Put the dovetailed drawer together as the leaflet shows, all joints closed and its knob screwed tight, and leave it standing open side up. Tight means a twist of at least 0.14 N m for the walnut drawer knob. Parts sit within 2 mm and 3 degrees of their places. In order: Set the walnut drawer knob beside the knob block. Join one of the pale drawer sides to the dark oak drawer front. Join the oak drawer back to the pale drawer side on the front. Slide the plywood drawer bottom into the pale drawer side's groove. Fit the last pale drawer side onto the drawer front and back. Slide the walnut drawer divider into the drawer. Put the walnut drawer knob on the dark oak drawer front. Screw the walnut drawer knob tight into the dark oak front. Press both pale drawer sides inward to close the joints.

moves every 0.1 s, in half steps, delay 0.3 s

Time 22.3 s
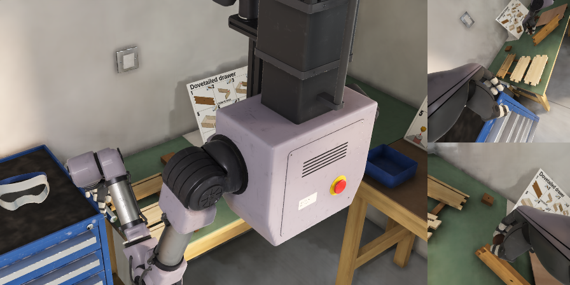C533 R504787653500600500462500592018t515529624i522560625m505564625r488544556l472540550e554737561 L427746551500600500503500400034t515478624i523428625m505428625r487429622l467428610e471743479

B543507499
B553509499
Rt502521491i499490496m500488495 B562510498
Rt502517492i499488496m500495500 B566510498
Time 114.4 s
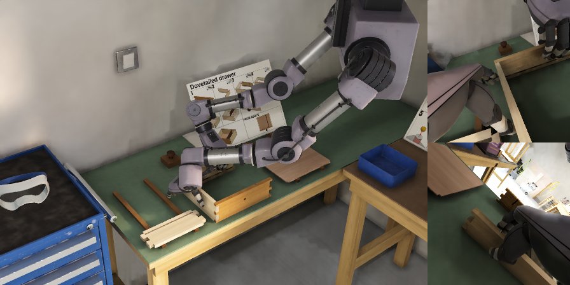C533 R507803680499600495572498431033t515523624i523570626m505570625r487571621l467571609e560726692 L483808637526594522566499425096t516511623i526394624m505394625r484394622l461400604e558732606

R496486496496502504500 L496490496t499504500
R492474493491500511500 L496474496
R487462491487500517500 L494452496
R483452489485504521500 L494434496500496498500
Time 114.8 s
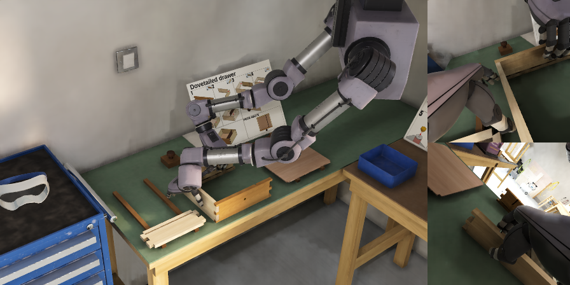C533 R507803681498600496572498430033t515523624i523570626m505571625r487571621l467571609e560726692 L482808636526594522566499425096t516508623i526394624m505394625r484394622l461400604e558732606

R481450491485510519500 L490428499500488498500
R480458497489520515500t500496501i500504500m500504500r500504500l499504500 L488436503500474494500
R483476509498532504500t500493501i501508500m500508500r499508500l498508500 L484452507501460492500
R483492521506544496500t500490500i501511500m500510500r499510500l498509500 L483470509503450492500
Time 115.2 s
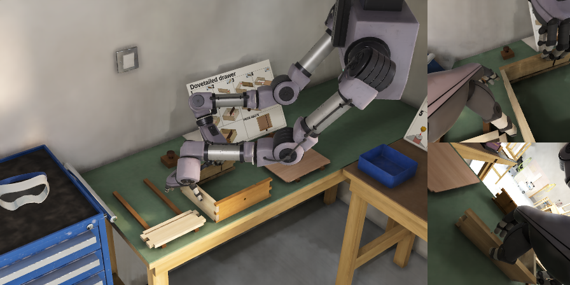C533 R504796679488599488571500429033t515523624i523570626m505571625r487571621l467571609e566731692 L481799636526594522567499426096t515512623i526394624m505394625r484394622l461400604e560734606

R484502527509554487500t500489500i501511500m500511500r499511500l498510500 L480482507505446492500
R484506531509558483500t500488500i501511500m500511500r499511500l498508500 L484488507506452494500
R486506531509558483500t500488500i501511500m500511500r499511500l498508500 L488492505504466496500
R486504529507558486500t500488500i501511500m500511500r499511500l498507499 L492496503502480498500
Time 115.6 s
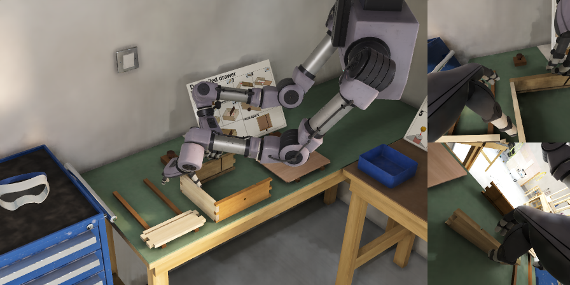C533 R500790680481597489555502416046t515517625i523577626m505578625r486578621l465578610e571735693 L478788637524593529583496445096t515512623i526394624m505394625r484394622l461400604e565737609

R486504527505560486500t500489500i501511500m500511500r499511500l498508497
R484502527503560484500t500489500m500512500r499511500l498511495
R482500529501562484500t500489499i501508500m500512500r499510500l498510495
R480498529499566484500i501507499r499508500
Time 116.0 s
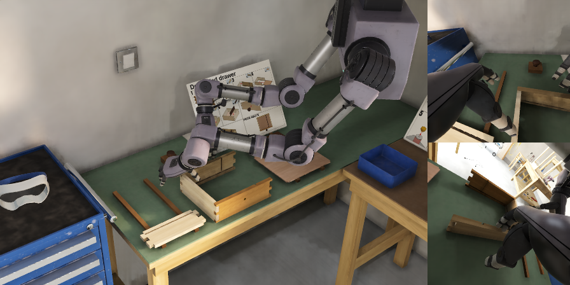C533 R497791687492600502511503401078t515500625i525593626m505593625r485593621l463590609e573737698 L475786638519591538595494469096t515512623i526394624m505394625r484394622l461400604e569738612

R482498529495568484500
R482498527493564486500i500503499l499505497
R482496525493560488500
R483496521493548490500
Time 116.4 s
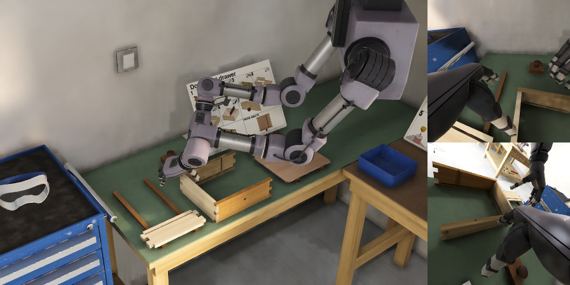C533 R494791693505600503467505406096t515489623i526604625m505606626r484605622l461597606e575738702 L475786638518591538595494469096t515512623i526394624m505394625r484394622l461400604e569738612

R489496513496532494500
R493498508498518496500
hold
R500500502500502500500
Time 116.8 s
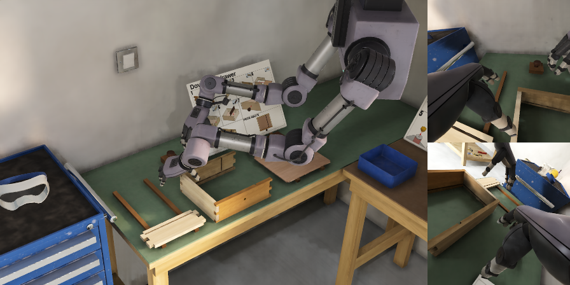C533 R490790698513599494434505425096t515488623i526603625m505606626r484606622l461598605e576739705 L475786638518591538595494469096t515512623i526394624m505394625r484394622l461400604e569738612

hold
hold
hold
hold
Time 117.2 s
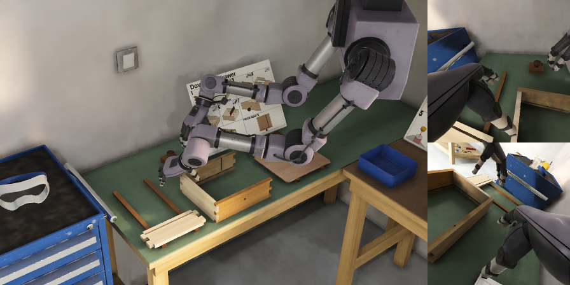C533 R490790698514599493430505429096t515488623i526603625m505606626r484606622l461599605e576739705 L475786638518591538595494469096t515512623i526394624m505394625r484394622l461400604e569738612

B498502496
B494505488
B487510477
B480516466
B474521455
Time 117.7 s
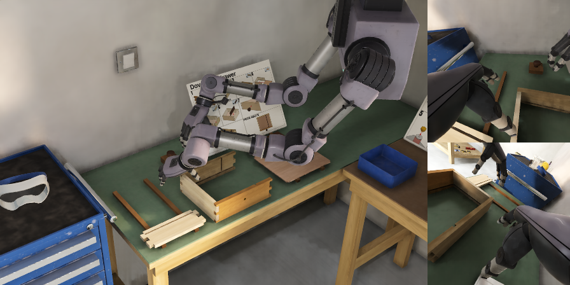C533 R490790699514599493430505429096t515488623i526604625m505606626r484606622l461599605e577739705 L475786639519591537595494468096t515512623i526394624m505394625r484394622l461400604e569738612

B470525444
B465529435
R500500500 B461534428
B459536424
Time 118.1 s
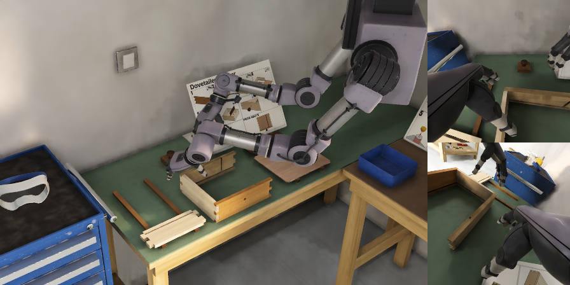C533 R504790705513599491423505437096t515488623i526604625m505606626r484606622l461599605e589739703 L483786647523591535591494458096t515512623i526394624m505394625r484394622l461400604e573738610

B457538420
B455539417
B454541414
B455539416
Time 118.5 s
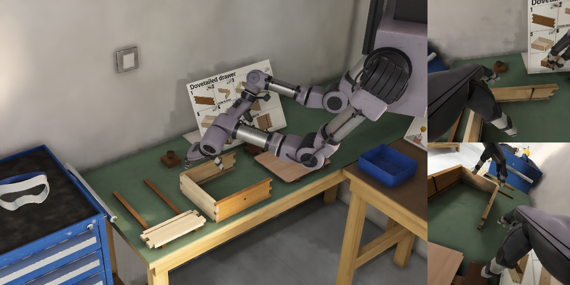C533 R532790713511599489411505454096t515488623i526604625m505606626r484606622l461599605e613739694 L499787660529591530580493441096t515512623i526394624m505394625r484394622l461400604e580738607

B457538419
B458536422
B461534428
B465530435
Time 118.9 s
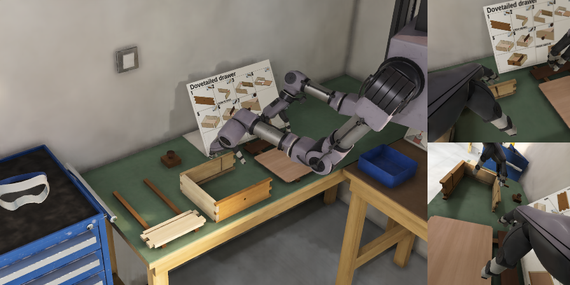C533 R567790714508599487403504477096t515488623i526604625m505606626r484606622l461599605e641739677 L522786672536591522564493423096t515512623i526394624m505394625r484394622l461400604e587738600

B469526443
B474522452
B479517462
B485512473
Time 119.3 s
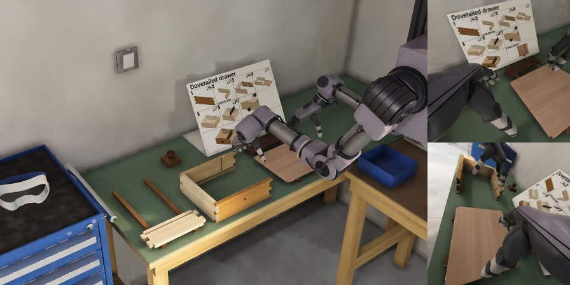C533 R595790709505599485400504496096t515488623i526604625m505606626r484606622l461599605e660739657 L542787676539591514547493412096t515512623i526394624m505394625r484394622l461400604e592738593

B492506485
hold
L499498502
hold
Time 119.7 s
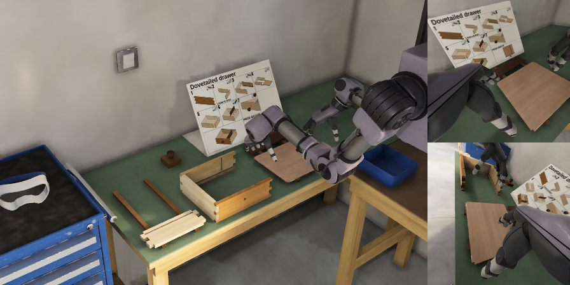C533 R608790705504599485400505506096t515488623i526604625m505606626r484606622l461599605e669739645 L553786677540591510538494408096t515512623i526394624m505394625r484394622l461400604e594738589

hold
hold
hold
Lm500503500
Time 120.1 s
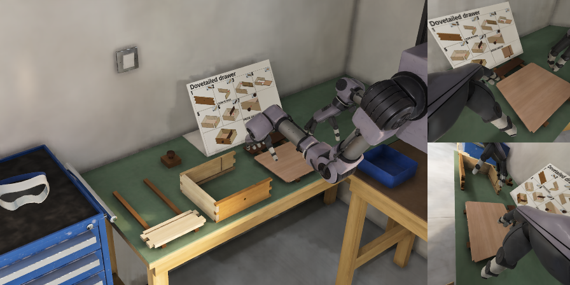C533 R608790705504599485400505507096t515488623i526604625m505606626r484606622l461600604e670739644 L553786678541591510538494408096t515512623i526394624m505394625r484394622l461400604e594738589

Li500501501m500523498r501513501l500502501
Lm500551480r504546492l505525505
Lm500554461r505561468l511554492
Lm500538457r504551451l512559464
Lr501523454l507537451
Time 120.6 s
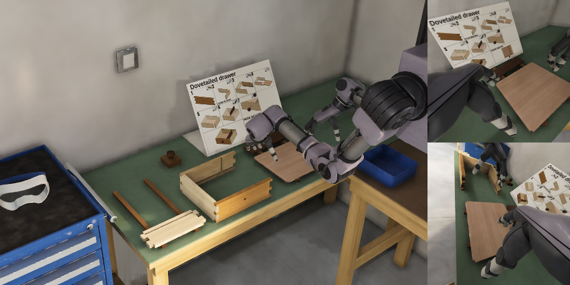C533 R608790705504599485400505507096t515488623i526604625m505606626r484606622l461600604e670739644 L553786677541591510538494408096t515512623i526394624m505407625r485401622l461401605e594738589

Lr500505474l502511467
Lm500502493r500500491l500500487
Lm500500494r500500496l500499496
Lr500500498l500499496
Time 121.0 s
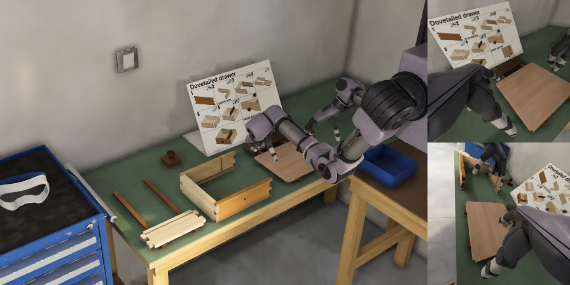C533 R608790705504599485400505507096t515488623i526604625m505606626r484606622l461600604e670739644 L553786677541591510538494408071t515512623i526395625m505456581r489460572l473464568e594738589

Rm500489500r500496501
Ri500501500m500461491r502474500l502490504
Rm500442468r505441479l508460502
Rm500451452r504439453l512439479
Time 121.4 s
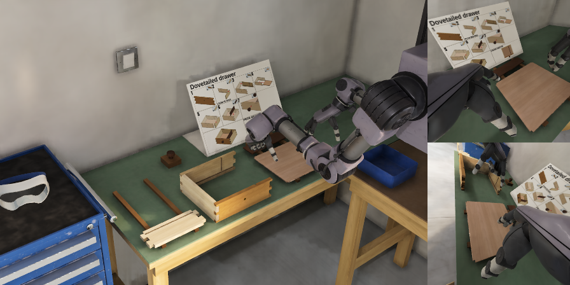C533 R608790705504599485400505507096t515488623i526604625m505606626r484606622l461600604e670739644 L553786677541591510538494408071t515512623i526395625m505456574r489460566l473463560e594738589

Rm500475459r502462447l509451455
Rr500491468l504478457
Rm500499493r500499489l500497476
Rr500500495l500501491
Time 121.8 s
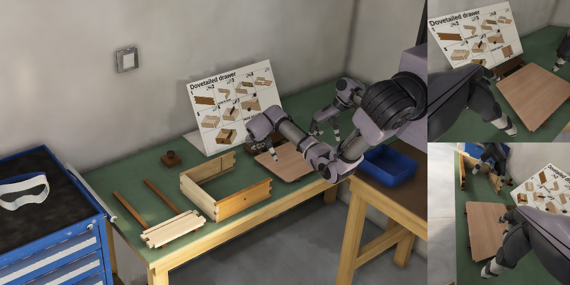C533 R608790705504599485400505507072t515488623i526605625m505544581r489540581l473540587e670739644 L553786677541591510538494408071t515512623i526395625m505456574r489460566l473462559e594738589

Rl500500495
R500500503500502500500 L500500500500498500500
R501502506497508500500 L499504502501494498500
R502502511494516501500 L498508506502486497500
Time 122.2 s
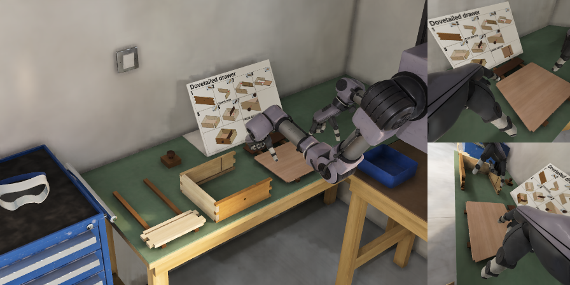C533 R608790705504599485400505507071t515488623i526605625m505543575r489540568l473538562e670739644 L553786677541591510538494408071t515512623i526395625m505456574r489460566l473462559e594738589

R502504517492528504500 L497516508504476495500
R502506524489538504500 L496520509506468495500
R504508531485548506500 L496522509508464493500
R502506537484554508500 L496518509506468495500
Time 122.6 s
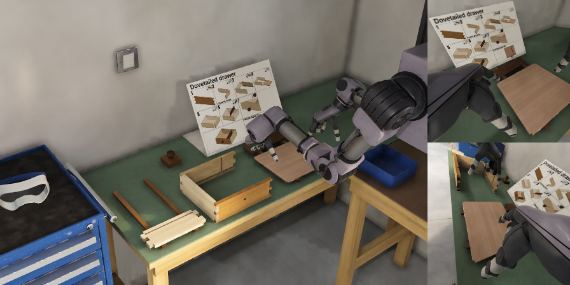C533 R608790707502598482401505514071t515488623i526605625m505543574r489540566l473538560e670739644 L552787678541590514544494410071t515512623i526395625m505456574r489460566l473462559e595738588

R506506539483556510500 L496512509505476496500
R506504539483556512500 L496506505504486498500
R507502540482556514500
R508502539485550514500 L500502500500498500500
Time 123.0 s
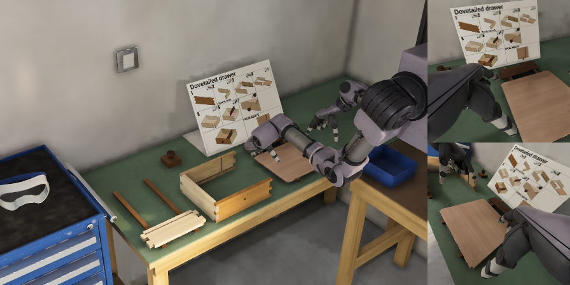C533 R609792714488595472414503550071t515488623i526605625m505543574r489540566l473538560e674740646 L551791681540587528564496423071t515512623i526395625m505456574r489460566l473462559e599740587

R508502536486546515500
R507500530489538512500
R504500521491526508500
R503498512496514505500
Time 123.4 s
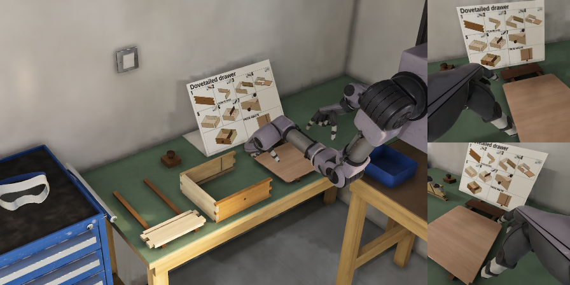C533 R609792722468590469437503577071t515488623i526605625m505543574r489540566l473538560e678741646 L551792681540587530566496425071t515512623i526395625m505456574r489460566l473462559e600740587

hold
R500500500500502500500
hold
hold
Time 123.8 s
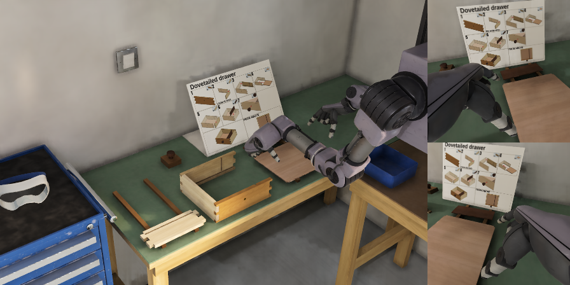C533 R610792725460587471447504585071t515488623i526605625m505543574r489540566l473538560e679741646 L551792681540587530566496425071t515512623i526395625m505456574r489460566l473462559e600740587

hold
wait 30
R500518500t500504501i499497501 L500518500i500503501
R498538499t500510502i499493501 L502538501t500497501i500507501
R495564496t500511502i499493501 L503564502t499493501
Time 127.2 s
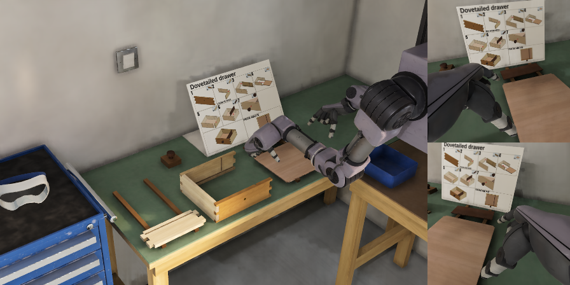C533 R610792725460587471447504585071t515488623i526605625m505543574r489540566l473538560e679741646 L551792681540587530566496425071t515512623i526395625m505456574r489460566l473462559e600740587

R494580495i499495500 L505578504t500490501i500505500
R496578495i499496500 L505576504t500494501i500504500
R498562496t500501500i500499500 L503564502t500495500i500504500
R500544497i500499500m500500499r500500499l500500499 L502542501t500499500i500502500
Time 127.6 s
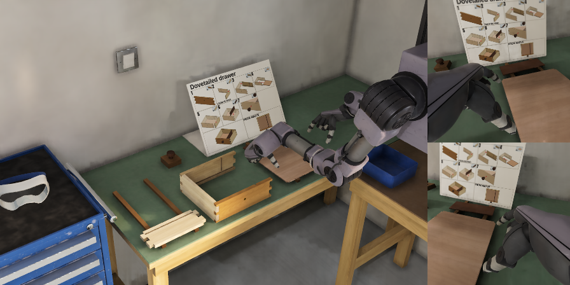C533 R609801724460587470447505585058t515497624i525598626m505543574r489540566l473538560e678740647 L552801682540587530566495425063t515507624i525402626m505456574r489460566l473462559e598740587

R497528500i500498500m500501500r500501500l500500499 L500528500t500500499
R497514498i500498500m500500499 L503514502t499500500i500501500
R495504496t500501500m500500499r500500499 L505506504t500499500i500502500r500500499l500500499
R494500495i500499500m500499500r500499500l500500501 L508500506i500501500r500499500l500500501
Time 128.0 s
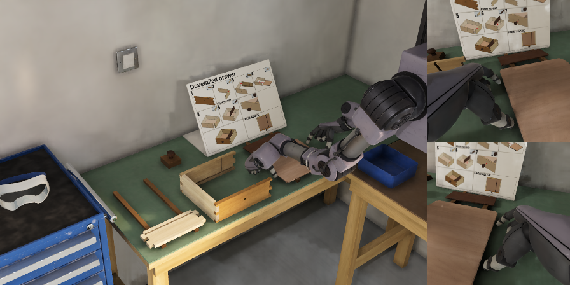C533 R609813723460587470447504585055t515499625i525596626m505543574r489540566l473538559e675738651 L552812682540587530566496425055t515501625i525406626m505456574r489460566l473462559e594737590

R492500494t500500499m500500501 L508498506r500500501l500500501
R491500496t500499500r500500501 L508498506r500500501
R492500494t500499500 L506500505
Ll500500499
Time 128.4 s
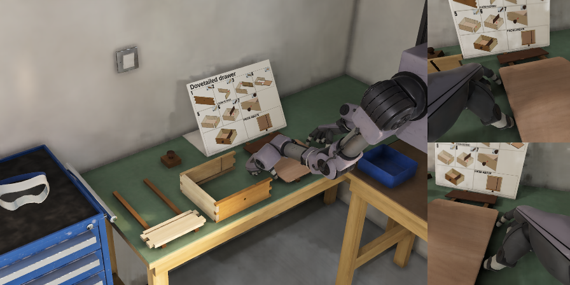C533 R608814723460587471447505585053t515500625i525593626m505543574r489540565l473538559e674737651 L553814683540587530566496425054t515501624i525407626m505456574r489460566l473462560e594736591

L505500504
hold
Lt501500500
Rt501500500i500501500
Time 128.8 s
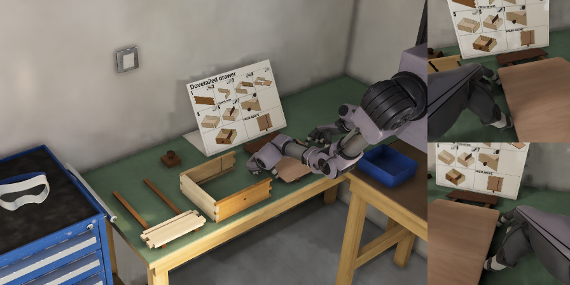C533 R607814722460587471448504585054t514499624i525593626m505543574r489540566l473538560e673737650 L554814684539587530566496425054t514501624i525407626m505456574r489460566l473462559e594736592

R497498498 L503498502
R497496498
R497494498 L503494502t502500500i500499500
R495492496 L502490501
R492490494 L498488499
R486490489t502499500 L495490494
R479492484 L487492490
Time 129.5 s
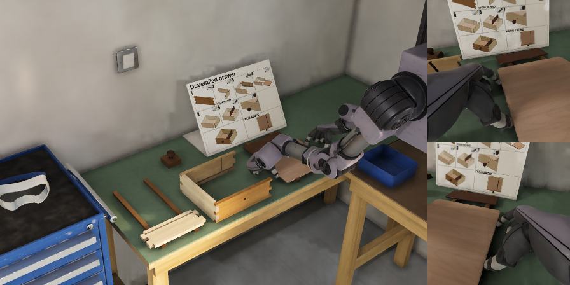C533 R607813722460587471448504585054t514500624i525594626m505543574r489540566l473538560e673738650 L554813684539587530566496425054t514501624i525407626m505456574r489460566l473462559e595736592

R474496481 L481496486t502501500
R470498477i500499500 L475498484
R466500475 L473498480i500501500
R465500474t502499500 L473498480
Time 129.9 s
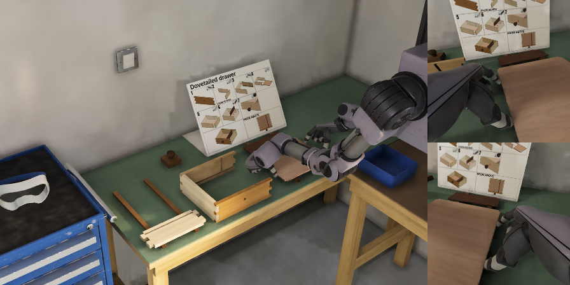C533 R605811721460587471448504585054t515500624i525594626m505543574r489540566l473538560e672738648 L552811682539587530566496425054t515500624i525406626m505456574r489460566l473462559e594738589

R464500475499498502500 L473500480
R464500475t502499500 L473500480
R465500476 L474498481
R470500477 L478500483
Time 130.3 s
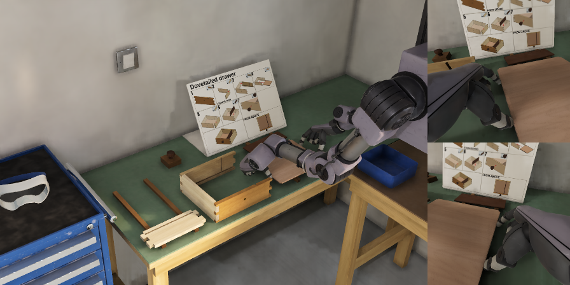C533 R599811716460587471447504585054t515499624i525593626m505543574r489540566l473538560e668738645 L546811677539587530566496425054t515501624i525407626m505456574r489460566l473462559e591738587

R474500481i500501500 L481500486501498498500
R481500486 L487500490t502501500
R486500489 L494500495
hold
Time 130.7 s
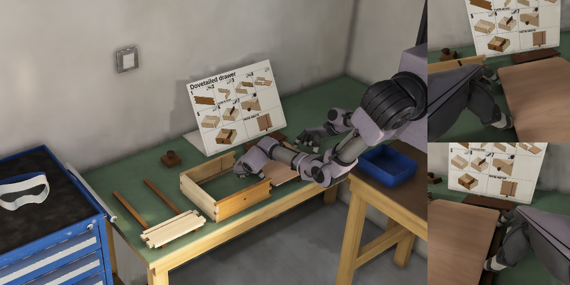C533 R593811713460587470447504585054t515499624i525593626m505543574r489540566l473538560e665738643 L541811674539587530566496425054t515501624i525407626m505456574r489460566l473462559e588739585

hold
Rt502500500 Lt503500500i500499500
hold
R495500496 L502500501
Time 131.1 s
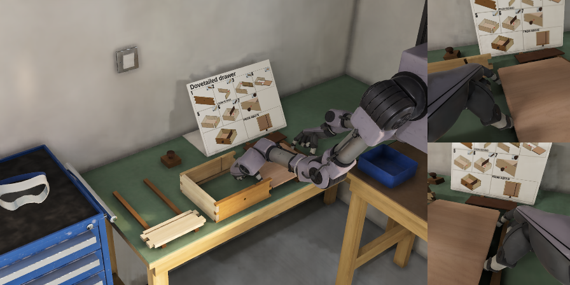C533 R591811711460587470447504585055t515499624i525593626m505543574r489540566l473538560e664738642 L538811672539587531567496426054t515501624i525407626m505456574r489460567l473462559e586739583

R494500495
R492500494 L498500499
R489502492 L495500496498500499500
R486504489 L494500495
R486506489497500500500 L492504497
R487506490 L495506496
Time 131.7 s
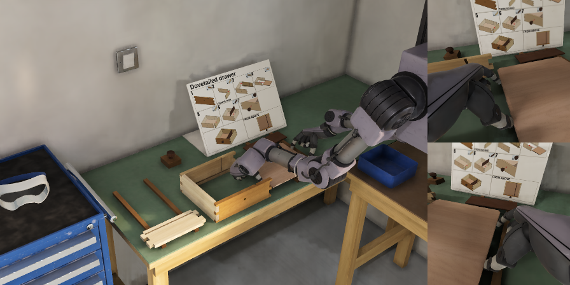C533 R590811711460587470447504585054t515499624i525593626m505543574r489540566l473538560e663737642 L538811671539587530567496426054t515501624i525406626m505456574r489460566l473462559e586739583

R489506492 L497506498
R492504494 L498504499500500500500
hold
Lt502500501
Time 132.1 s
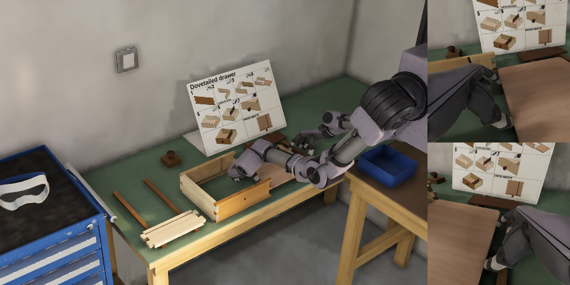C533 R589812709460587470447505585054t515499624i525593626m505543574r489540566l473538560e662737642 L536812670539587530567495426054t515501624i525406626m505456574r489460567l473462559e585739583

hold
R495500496
hold
R494500495t503499500 L500498503t501501500i500502500r500500499
